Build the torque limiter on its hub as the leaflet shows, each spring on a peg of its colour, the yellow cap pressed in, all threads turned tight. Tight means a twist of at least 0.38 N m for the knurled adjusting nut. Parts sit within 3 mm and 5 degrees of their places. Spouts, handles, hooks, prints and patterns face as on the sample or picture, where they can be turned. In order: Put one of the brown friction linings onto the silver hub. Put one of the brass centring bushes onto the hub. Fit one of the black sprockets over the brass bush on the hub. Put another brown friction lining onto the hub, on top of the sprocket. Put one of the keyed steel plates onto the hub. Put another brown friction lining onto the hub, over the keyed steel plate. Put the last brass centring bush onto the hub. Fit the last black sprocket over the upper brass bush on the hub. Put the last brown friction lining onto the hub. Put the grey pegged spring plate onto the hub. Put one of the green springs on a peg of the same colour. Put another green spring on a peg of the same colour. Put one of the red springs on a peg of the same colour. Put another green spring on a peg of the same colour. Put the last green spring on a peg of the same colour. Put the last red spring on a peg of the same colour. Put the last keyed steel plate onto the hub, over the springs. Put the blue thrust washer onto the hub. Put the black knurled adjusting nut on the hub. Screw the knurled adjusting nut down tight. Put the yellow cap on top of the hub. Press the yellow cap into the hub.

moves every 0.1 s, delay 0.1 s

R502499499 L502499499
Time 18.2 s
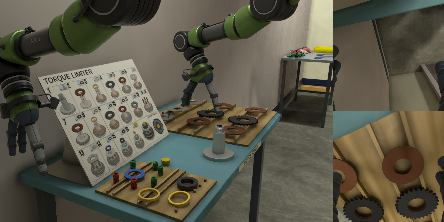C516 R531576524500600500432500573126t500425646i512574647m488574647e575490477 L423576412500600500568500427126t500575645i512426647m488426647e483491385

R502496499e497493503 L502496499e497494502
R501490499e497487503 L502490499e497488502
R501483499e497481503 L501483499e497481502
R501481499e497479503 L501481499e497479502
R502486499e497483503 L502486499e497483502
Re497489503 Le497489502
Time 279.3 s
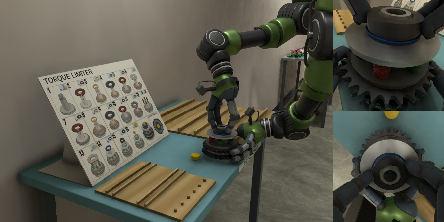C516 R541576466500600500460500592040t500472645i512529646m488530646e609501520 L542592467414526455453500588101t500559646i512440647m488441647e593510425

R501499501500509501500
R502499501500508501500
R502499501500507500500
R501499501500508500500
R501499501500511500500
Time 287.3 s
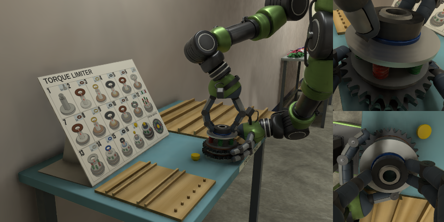C516 R541576466500600500403500523042t500471646i512530646m488530647e595490510 L542592467415526454453500588101t500559646i512440646m488441647e593510425

R501499500500501500500t500526490
R501499500500506500500t500526489i500477493m500477493
R501499500500513500500t500526490
R501499500500518500500
R501499500500520500500
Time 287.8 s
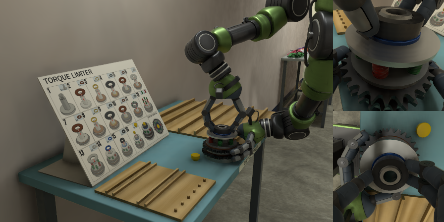C516 R541576466500600500405500533040t500472645i512529646m488529646e596491511 L542592467414526455453500589101t500559646i512440646m488441647e593510424

R501499500499521500500
R501499501499521500500
R501499501499522500500
R501499501500522500500
R501499500500522500500
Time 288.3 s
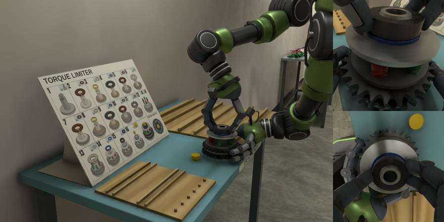C516 R541576466500600500416500554040t500472645i512529646m488529646e599494514 L542592467414526456455500589101t500559646i512440647m488441647e592510424

R501499500500522500500
R501499500500523500500
R502499501500523500500
R502499501500523500500
R502499501499523500500
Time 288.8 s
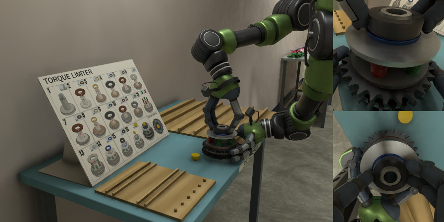C516 R541576466499600500434499575040t500472645i512529646m488530646e604498517 L542592467414526457455500589101t500559646i512440647m488441647e592509424

R502499501499523500500
R501499500499524500500
R501499500500524500500
R501499500500524499500
R503500501500523500500
